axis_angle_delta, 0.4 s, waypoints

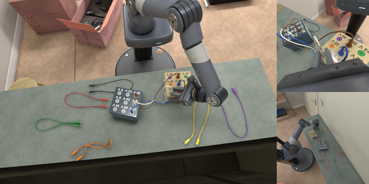R 497 120 120, -42 -63 -65, -83 55 0, 18. Base. Camera 811 -22 968, -36 -4 -93, 9 99 -8

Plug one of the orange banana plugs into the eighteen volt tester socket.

position: 0.3 0.5 0.8; rotation: -0.73 -0.63 0.27 0.3; gripper: 2.6
base: 0.0 0.0 0.0
